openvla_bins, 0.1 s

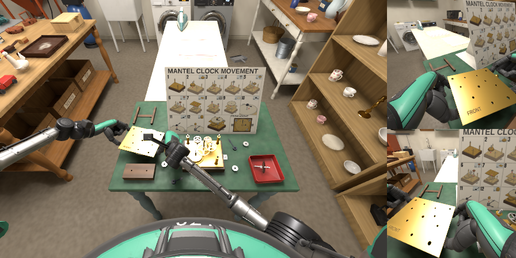R -141 68 687, -56 38 73, 26 -76 60, 35, tips 13 13 124, 14 82 125, 6 43 71, -10 41 63, -22 40 57. L -295 39 707, 55 62 56, -24 76 -60, 34, tips 13 -13 124, 14 -81 125, 6 -43 72, -10 -41 63, -21 -39 57. Base. Head 0 52. Camera 1489, 0 -62 -78

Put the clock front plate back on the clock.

133 121 118 128 127 127 98 128 128 128 128 128 128 128 128 129 128 128 128 128 128 128 132 121 118 128 126 126 100 127 129 128 128 128 128 128 128 128 128 128 128 128 128 128 128 128 128 128 128
